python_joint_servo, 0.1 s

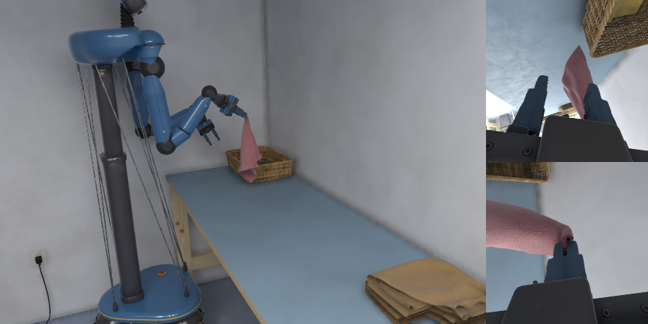R joints 8 -1 143 13 -87 -102, 514 -225 423, 82 11 -57, 55 12 82, 3. L joints 2 -5 115 41 -92 79, 455 82 236, 26 -64 -72, 89 -13 43, 45. Torso joints 843. Base. Camera -343 -2194 788, 38 88 -28, 91 -41 -5
right.servo_j([0.134, -0.024, 2.497, 0.220, -1.522, -1.785])
right.gripper.move(0.003)
left.servo_j([0.030, -0.082, 2.008, 0.708, -1.598, 1.384])
left.gripper.move(0.045)
torso.move(0.843)
base.move(0.000, 0.000, 0.000)

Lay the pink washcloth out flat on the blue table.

right.servo_j([0.180, -0.021, 2.493, 0.318, -1.542, -1.879])
right.gripper.move(0.000)
left.servo_j([0.030, -0.070, 1.951, 0.776, -1.565, 1.386])
left.gripper.move(0.042)
